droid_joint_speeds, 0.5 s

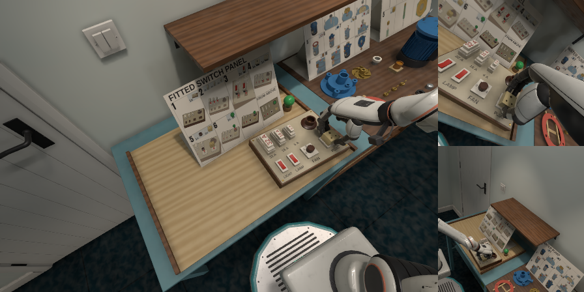R joints 42 -12 131 30 45 -83, 453 -202 88, 2 0 -100, 100 3 2, 38, tips 21 35 176, 34 94 177, 9 94 177, -14 61 79, -31 60 72. Torso joints 369. Base. Camera 261 285 701, 49 -17 -85, -46 -89 -9

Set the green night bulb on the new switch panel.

[-0.01, -0.03, -0.06, -0.10, 0.08, 0.08, 0.70, 0.000, -0.003, 0.000, 0.001, 0.002, 0.000, -0.001, 0.004, 0.000, 0.000, 0.000, 0.000, -0.001, -0.001, 0.002, 0.001, 0.000, 0.000, 0.000]
